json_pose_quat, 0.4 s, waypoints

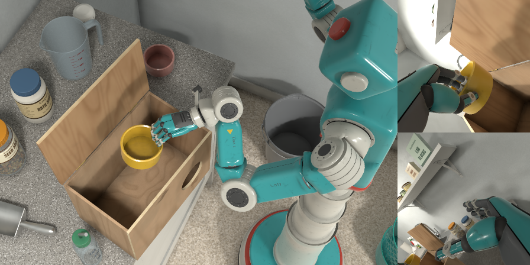R 390 -176 384, 18 97 13, 98 -18 -2, 63, tips 10 -8 81, 14 69 82, 3 70 83, -8 70 80, -19 69 68. L 393 230 292, 43 39 -81, -60 -56 -58, 3, tips 12 -23 82, 16 -37 82, 3 -34 82, -8 -33 80, -17 -40 72. Camera 90 702 1374, 19 -42 -89, -91 -42 1
{"right": {"position": [0.390, -0.176, 0.384], "rotation": [0.484, -0.513, -0.417, -0.573], "gripper": 0.063, "thumb": [0.010, -0.008, 0.081], "index": [0.014, 0.069, 0.082], "middle": [0.003, 0.070, 0.083], "ring": [-0.008, 0.070, 0.080], "little": [-0.019, 0.069, 0.068]}, "left": {"position": [0.393, 0.230, 0.292], "rotation": [0.279, -0.873, 0.380, -0.122], "gripper": 0.003, "thumb": [0.012, -0.023, 0.082], "index": [0.016, -0.037, 0.082], "middle": [0.003, -0.034, 0.082], "ring": [-0.008, -0.033, 0.080], "little": [-0.017, -0.040, 0.072]}}

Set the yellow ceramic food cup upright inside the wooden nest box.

{"right": {"position": [0.391, -0.176, 0.384], "rotation": [0.484, -0.512, -0.417, -0.574]}, "left": {"position": [0.414, 0.299, 0.289], "rotation": [0.195, -0.957, 0.209, -0.040], "gripper": 0.000, "thumb": [0.011, -0.043, 0.073], "index": [0.014, -0.027, 0.078], "middle": [0.003, -0.032, 0.081], "ring": [-0.007, -0.030, 0.079], "little": [-0.018, -0.039, 0.072]}}
